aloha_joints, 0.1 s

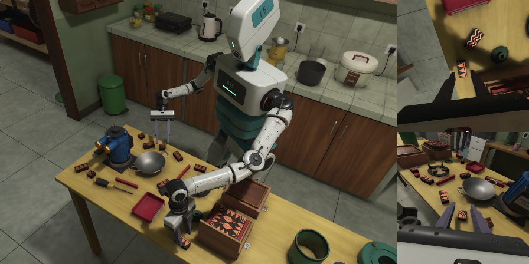R joints -5 37 -4 117 -105 66 -48, 425 -154 60, 37 72 -59, 89 -45 0, 47. L joints 72 27 -62 42 -123 95 -58, 606 373 58, -6 15 -99, -93 -38 0, 47. Torso joints 357. Base. Camera 912 826 1056, -45 -62 -65, -84 54 7
[1.249, 0.480, -1.082, 0.726, -2.146, 1.653, -1.015, 0.37, -0.084, 0.638, -0.063, 2.042, -1.824, 1.147, -0.835, 0.37, 0.357, 0.000, 0.000, 0.000]

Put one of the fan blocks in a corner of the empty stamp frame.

[1.250, 0.480, -1.081, 0.725, -2.146, 1.653, -1.015, 0.37, -0.084, 0.627, -0.073, 1.992, -1.810, 1.131, -0.882, 0.37, 0.357, 0.000, 0.000, 0.000]
